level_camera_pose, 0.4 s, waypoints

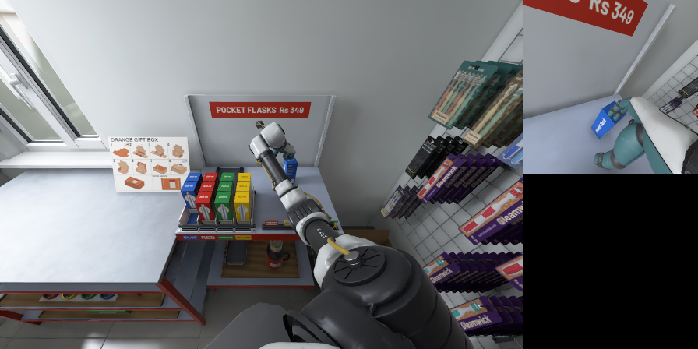R 85 485 680, -15 97 18, 77 0 63, 70, tips 16 4 125, 24 89 126, 6 89 126, -10 40 66, -22 39 60. Base. Head -40 40. Camera 674, 0 65 76, 100 0 0
R521621420485597518577500563070t500500500i500500500m500500500r500500500l500500500 B500500500 E500500

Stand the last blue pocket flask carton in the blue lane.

R538624431493594534598500520070r500500499 E501500
